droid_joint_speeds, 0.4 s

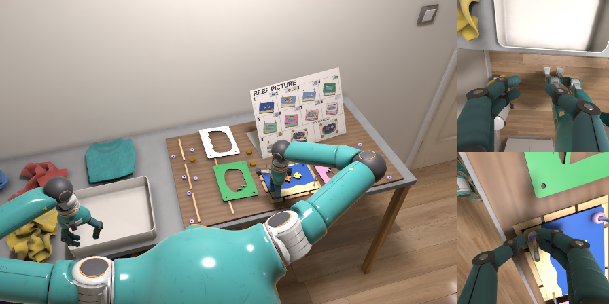R joints 71 90 -73 115 87 -67 58, 410 -362 51, 6 2 -100, 96 -26 6, 20, tips 0 -20 146, 12 16 147, -12 17 146. L joints 83 102 -62 138 -75 83 -33, 306 308 185, 0 0 -100, 0 -100 0, 38, tips 0 28 145, 12 -27 147, -12 -27 147. Torso joints 469. Base. Camera -429 10 1174, 69 -16 -71, -26 -96 -4

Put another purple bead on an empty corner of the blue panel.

[0.25, 0.07, 0.20, 0.12, 0.25, -0.37, 0.00, 0.69, 0.000, 0.000, 0.000, 0.000, 0.003, 0.000, 0.000, 0.005, 0.000, 0.00, 0.00, 0.00, -0.01, 0.00, 0.00, 0.00, 0.69, 0.000, 0.000, 0.000, 0.000, 0.000, 0.000, 0.000, 0.000, 0.000, 0.000, 0.000, 0.000, 0.000]
